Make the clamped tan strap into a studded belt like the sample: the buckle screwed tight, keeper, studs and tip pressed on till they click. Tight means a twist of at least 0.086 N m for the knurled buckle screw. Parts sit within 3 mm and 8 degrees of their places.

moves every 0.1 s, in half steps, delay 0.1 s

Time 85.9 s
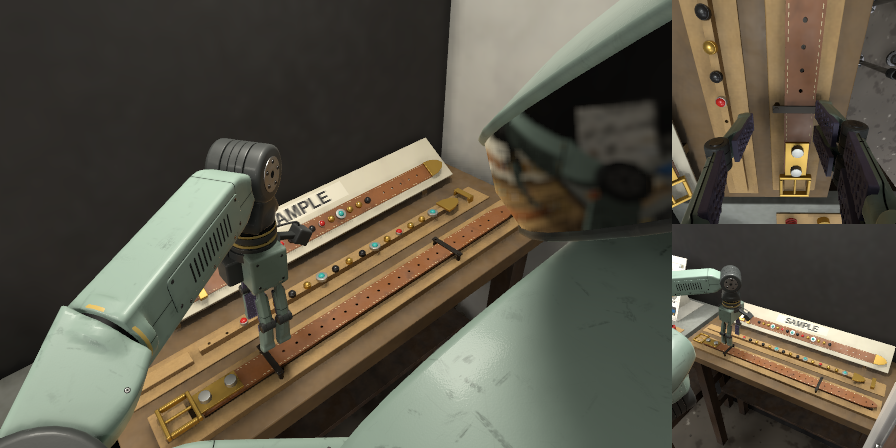C537 R461620359491599494561500421058e447568278

R579500583503500497500e491500610
R579500583e491514616
R576500583503500497500
R580500586
R579500583503500497500e520506609
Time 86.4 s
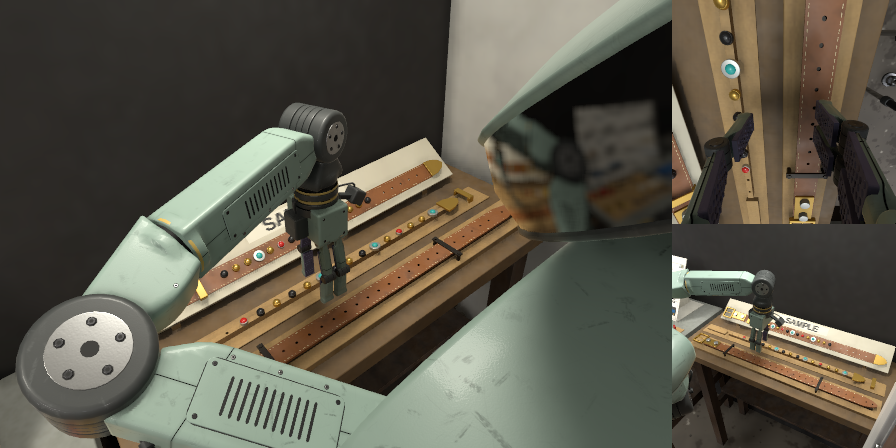C537 R483620383494600495561500421058e445568307

R581500584e521524615
R579502583503500497500e530518610
R579500583e544500600
R581500584504500498500
R578500584
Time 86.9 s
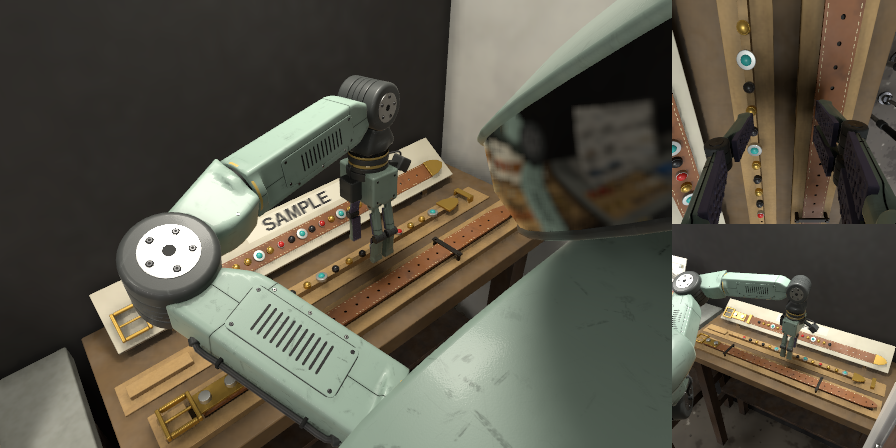C537 R504620405496600495561499421058e453570336

R578500584504500498500
R579500583
R579500583504500498500
R576500583
R578500584504500498500
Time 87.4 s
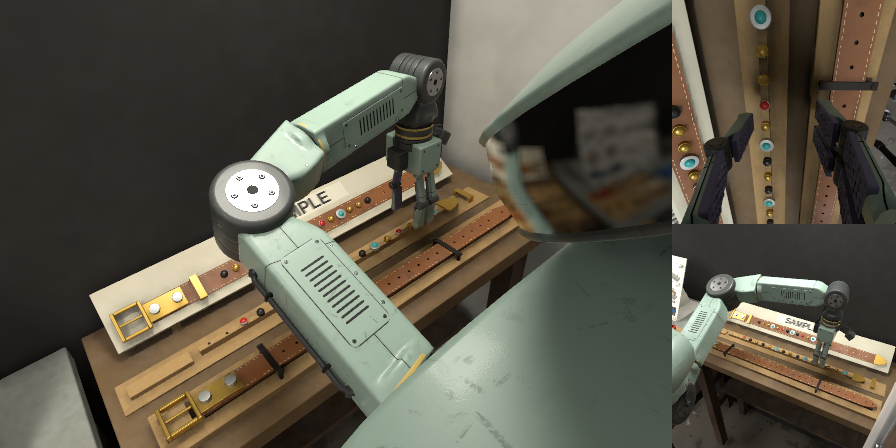C537 R522620424497600496561499421058e470570358

R578500584504502498500
R580500586504502498500
R575506585504500498500
R575512582504500498500
R563528571504500498500
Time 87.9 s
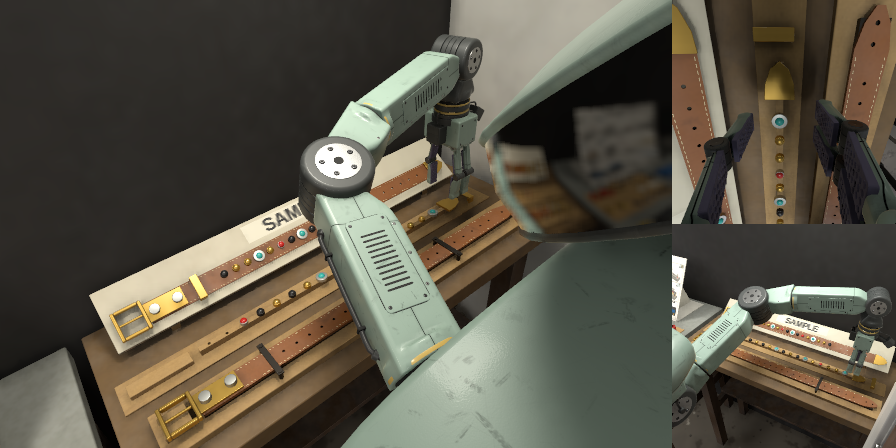C537 R545621448498600498561499421058e494574376

R553542558504500498500
R527544536504500498500
R511532517
R499518507
hold
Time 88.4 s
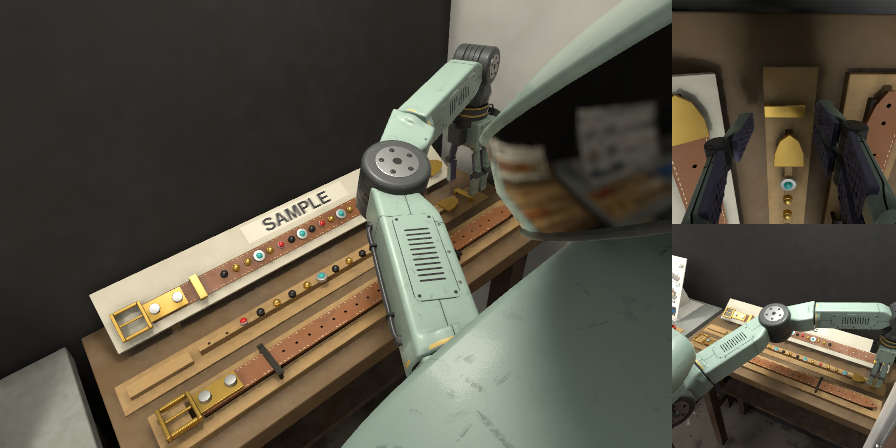C537 R556629460500600499561499421058e510581383

hold
hold
hold
hold
R501508498
R503518497
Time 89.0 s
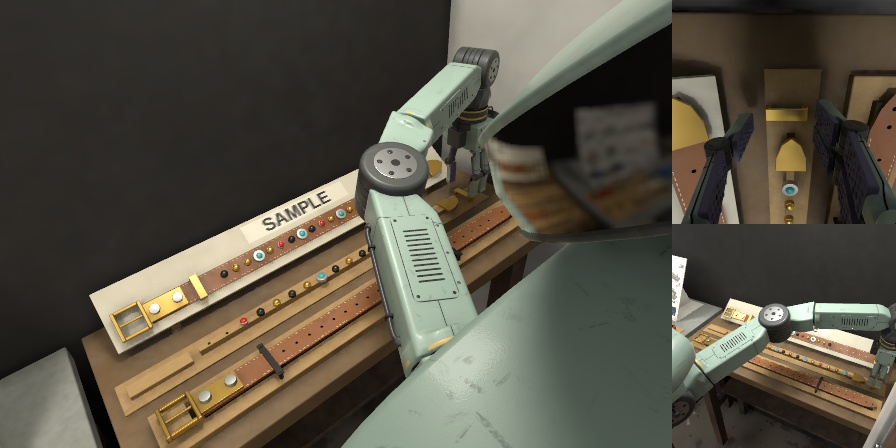C537 R556630460500600500561500421058e510581383

R501522498
R500520500
R500510500
hold
hold
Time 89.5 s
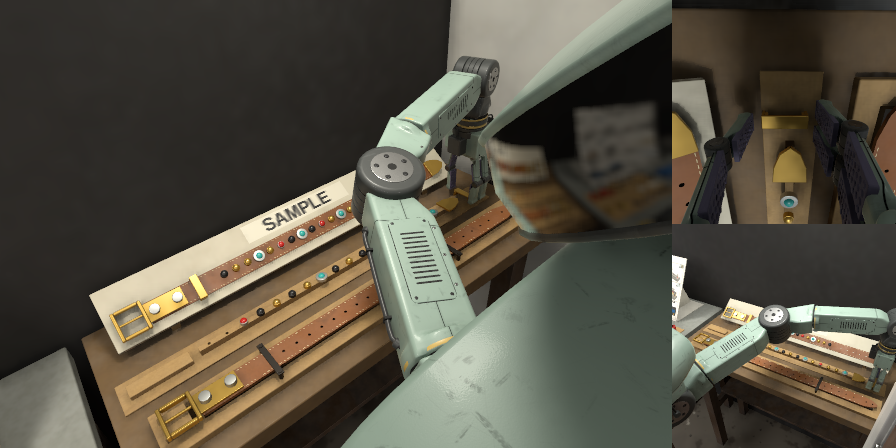C537 R557634460500600500561500421058e509583384

R500500500501500498460
R500500500501500498460
R498500499500500500460
R501500498500500500460
R500500500500500500460
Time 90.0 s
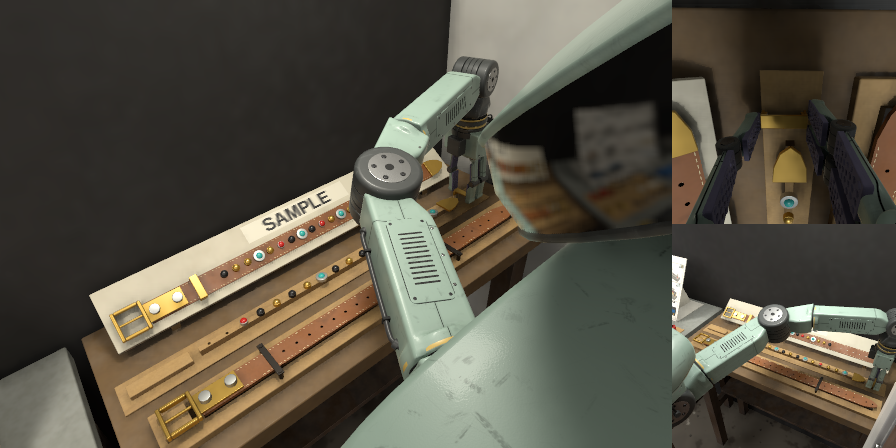C537 R556634459500600500561500421045e508583383

R500500500500500500490
R500500500500500500490
R500500500500500500490
R500500500
hold
hold
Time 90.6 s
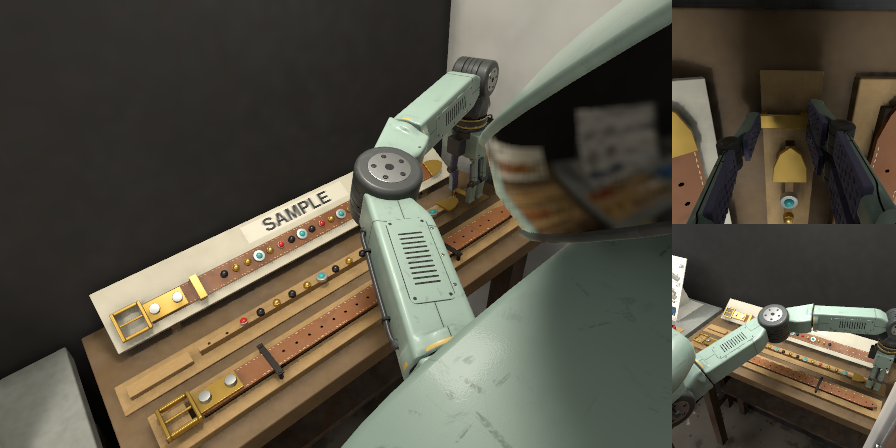C537 R556634459500600500561500421044e508583383

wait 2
R500488500
R498474499
R494450492
R483438480
R461440459
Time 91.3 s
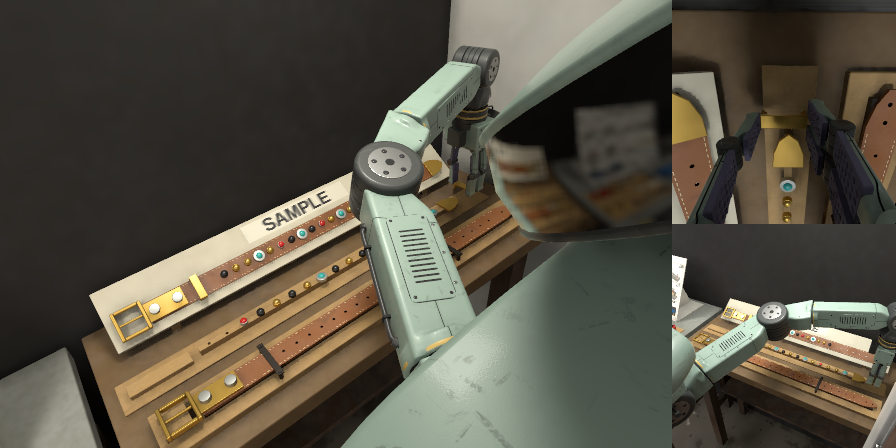C537 R556627458500600500561500421044e508580383

R441454437
R428474424
R422488419
R425498418
R422500416
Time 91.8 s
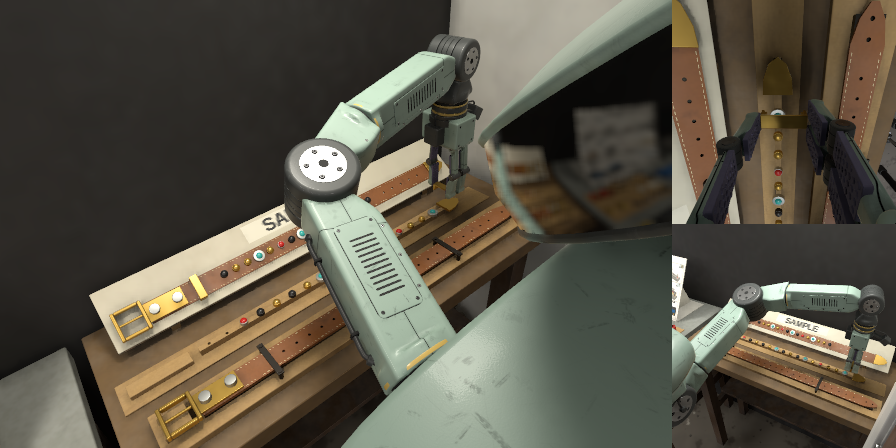C537 R540619441500600501561501421044e487572372

R424502417
R424502417
R424500417
R424500417
R424500420
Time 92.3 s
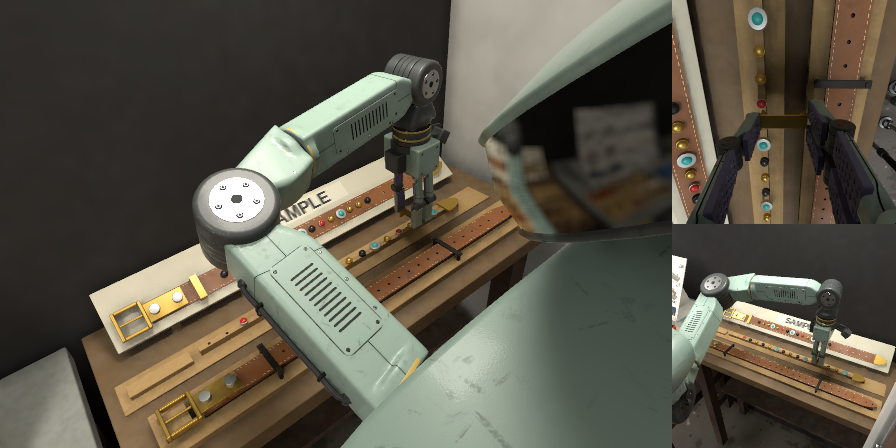C537 R521619420500600501561501421044e464570353

R421502417
R425500418
R424500417
R424502417
R425502418
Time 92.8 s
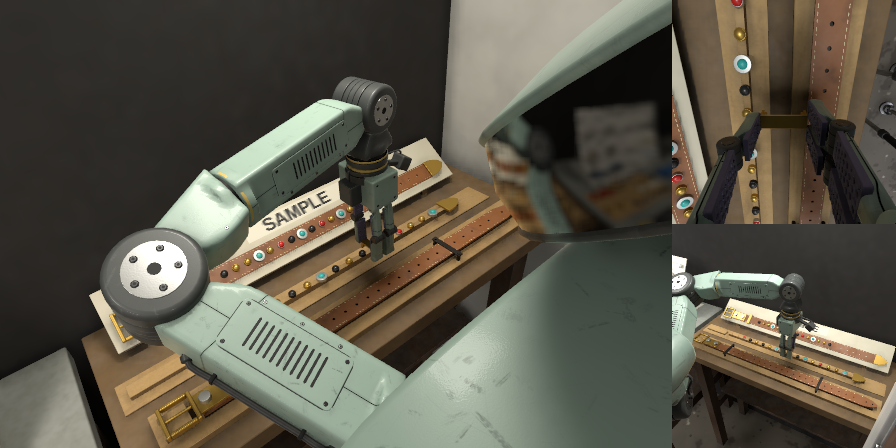C537 R501619399500600501561501421044e449571329

R425500418
R424500420
R424500420
R424502417
R424500417e501512388
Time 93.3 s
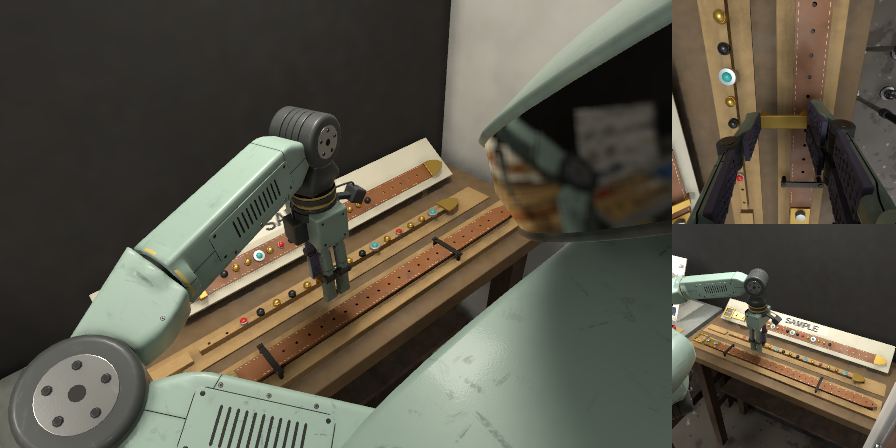C537 R482619378500600501561501421044e441577301

R424502417e513498383
R425502418e519500388
R425508421e529494391
R435520432e528502408
R445530441
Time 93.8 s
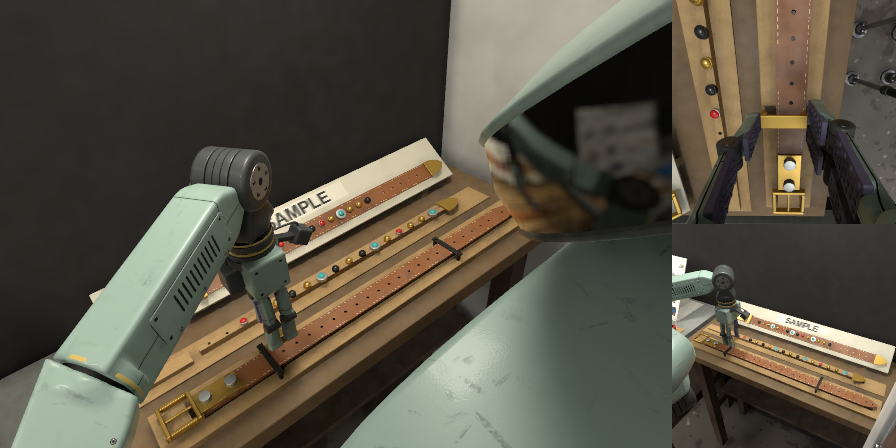C537 R462621357501600501561500421044e444579272

R466532463
R483530483
R497516497
R500506500
hold
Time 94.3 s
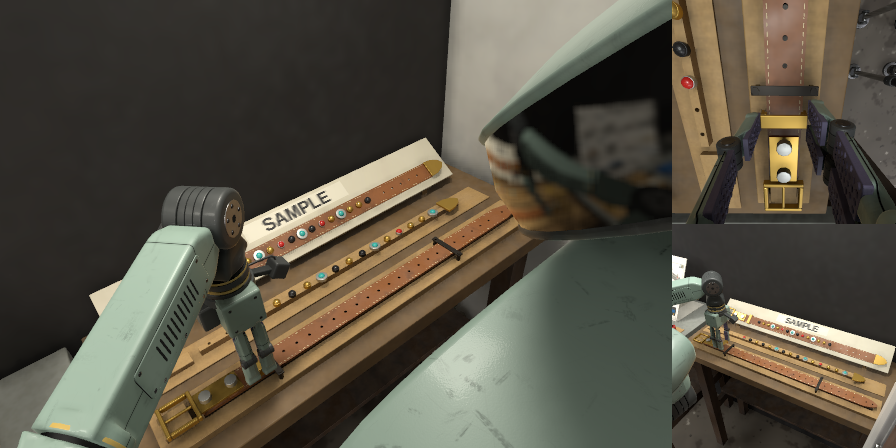C537 R456627350500600500561500421044e447583262

hold
R500504500
R500510500
R501512498
R501512498
R500510500
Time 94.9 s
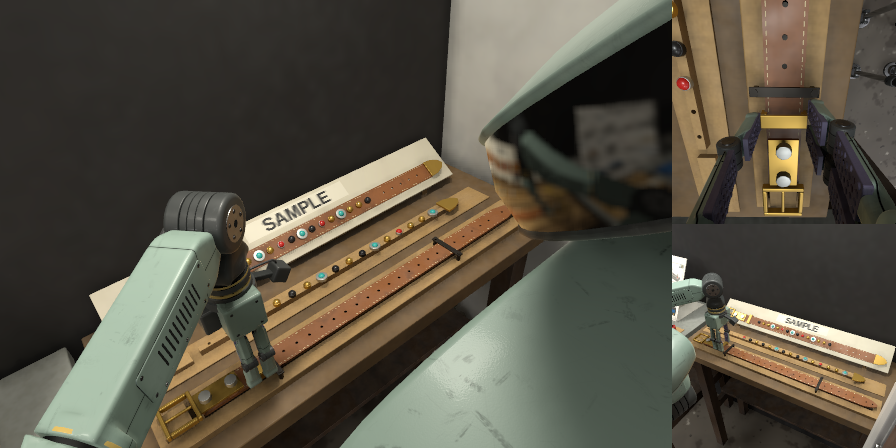C537 R456629350500600500561500421044e447584261

R500508500
R500508500
R500508500
R500504500
R500498500
hold
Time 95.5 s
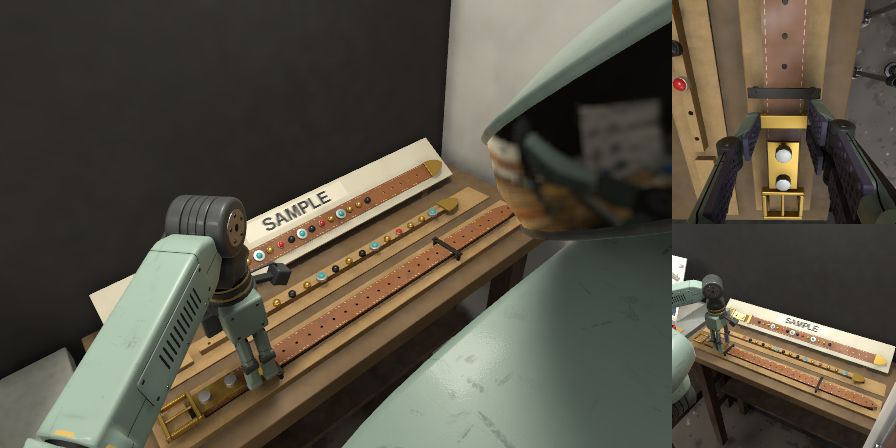C537 R456630350500600500561500421044e447585261

hold
hold
R500500500500500500515
R500500500500500500509
hold
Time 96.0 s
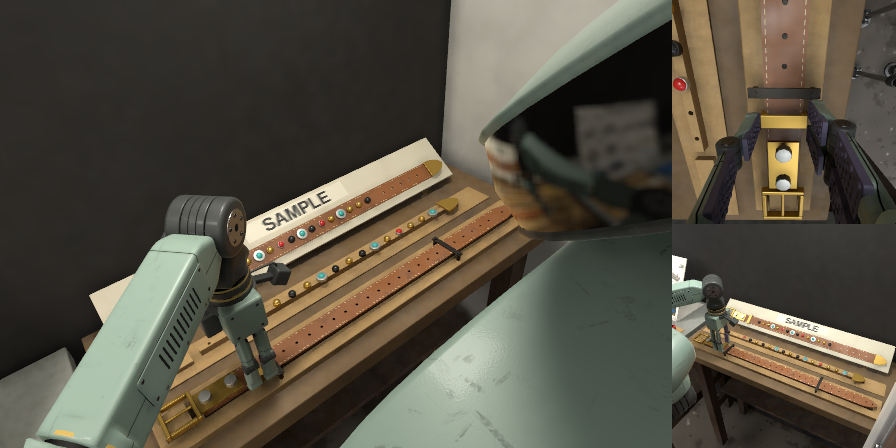C537 R456630350500600500561500421045e447585261

hold
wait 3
R500492500
R500482503500500500470
R500474513
R498476524
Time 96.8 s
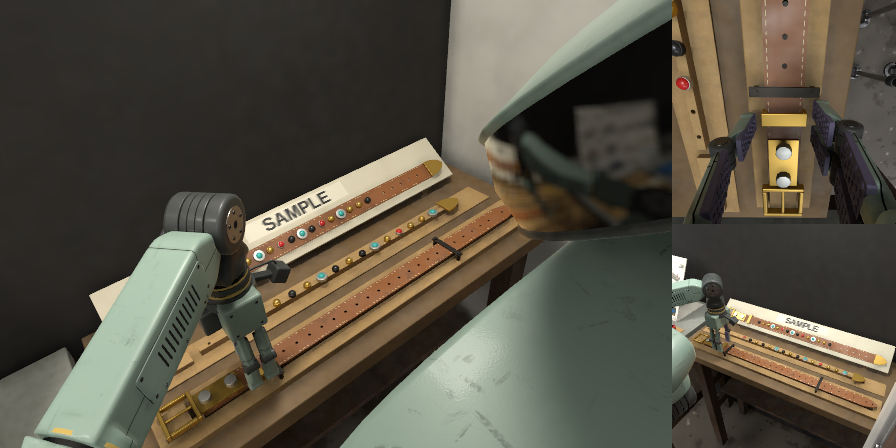C537 R456629350500600500561500421053e447584261

R494482550500498500500
R495490574
R495498590499498502500
R494502594499496502500
R492510587
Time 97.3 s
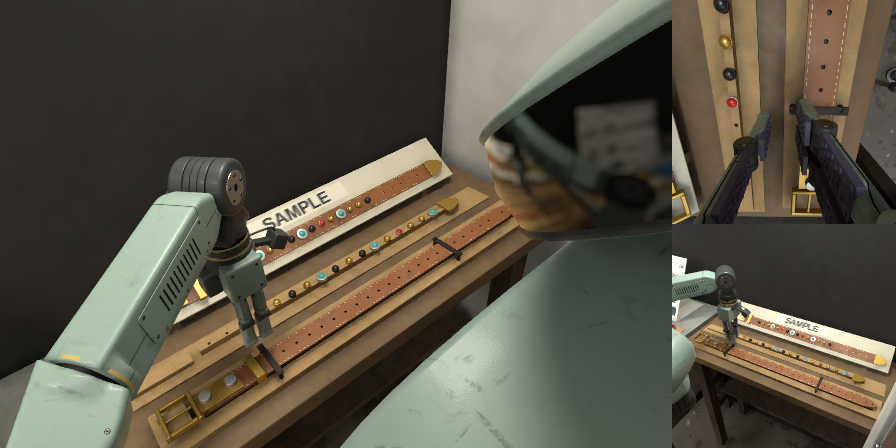C537 R455624364500600500562499421023e443579276

R493516570503496500500
R497520544
R498520521
R499514507
hold
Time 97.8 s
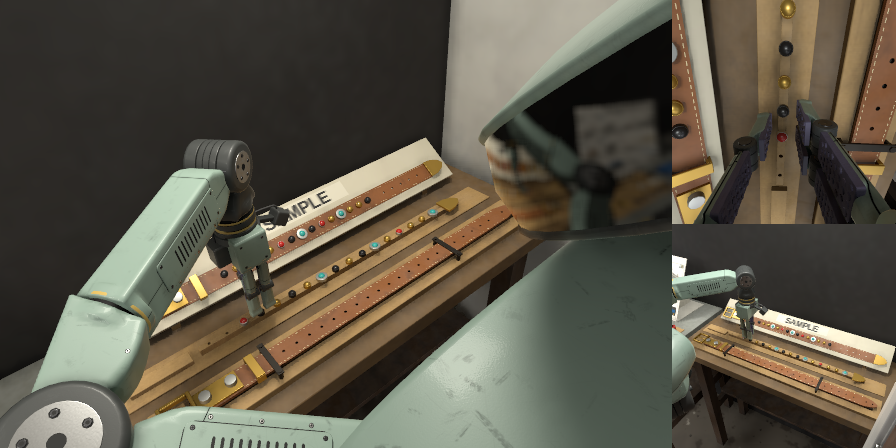C537 R454628379501600500564499423023e440579291

hold
hold
R500510500
R501520498
R501526498
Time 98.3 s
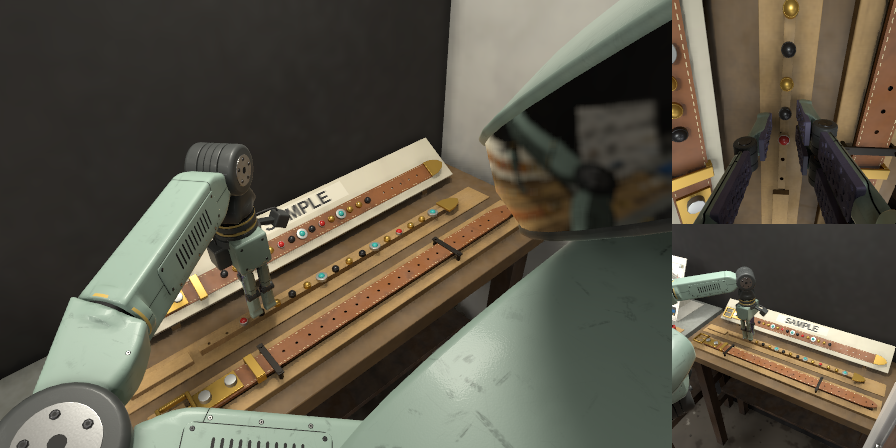C537 R454629380500600500564500423023e440580291

R500522500
R500512500
R500504500
hold
R500500500500500500477
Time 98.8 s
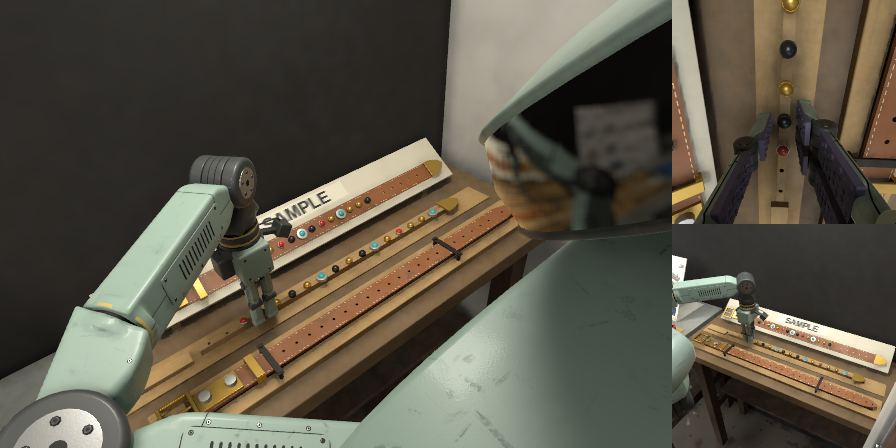C537 R454634379500600500564500423023e440582290

hold
hold
hold
hold
hold
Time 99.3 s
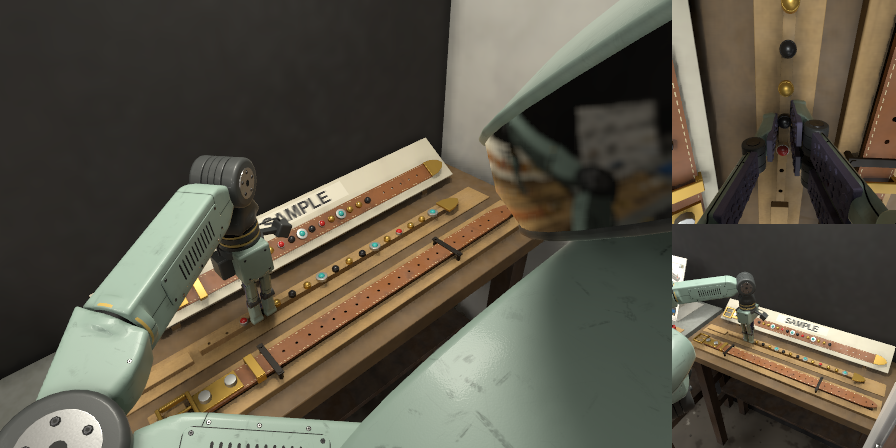C537 R454634379500600500564500423012e440582290

hold
hold
hold
hold
R500488500
R501476498500498500500
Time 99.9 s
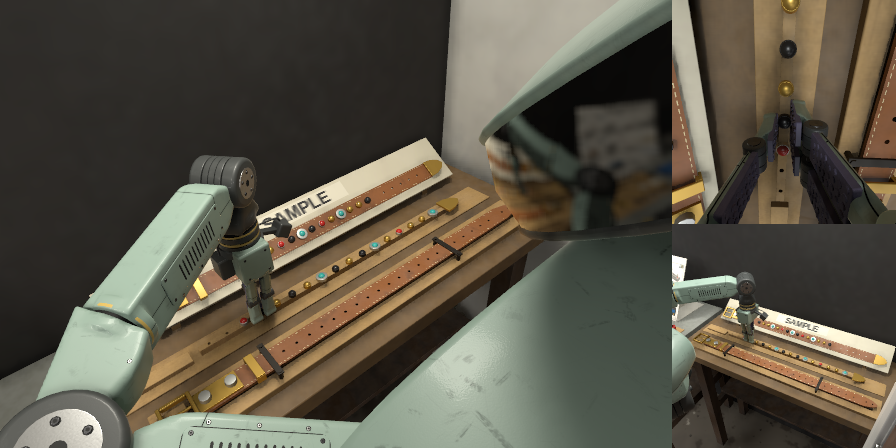C537 R454634379500600500564500423011e440582290

R508460488500494500500
R516454469500486500500
R531462442500478500500
R543480421498472499500
R547500417498468499500
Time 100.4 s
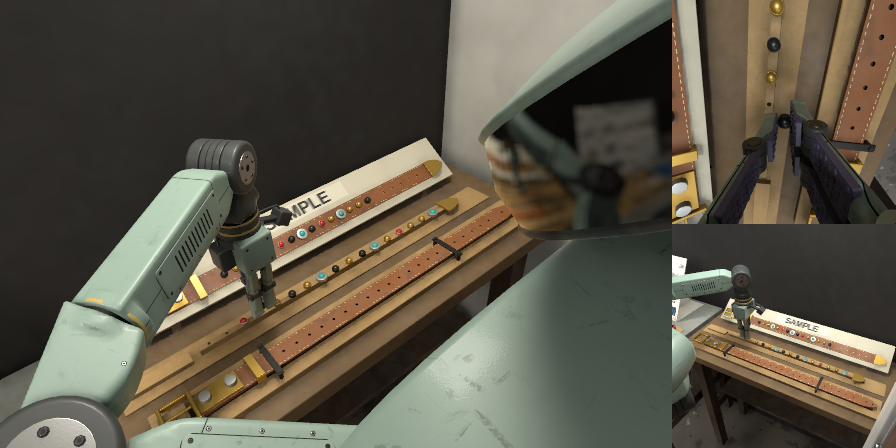C537 R457625373500600501571501429011e442577285

R543512424498468499500
R528520448498474499500
R515522473498480499500
R505516491
hold
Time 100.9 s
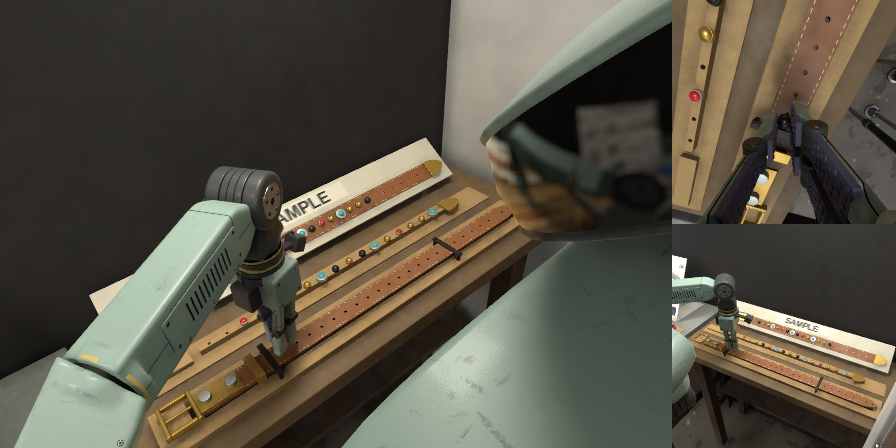C537 R466627358500600501586501448011e446575270

hold
hold
R500504500
R500510500
R500512500
R500510500
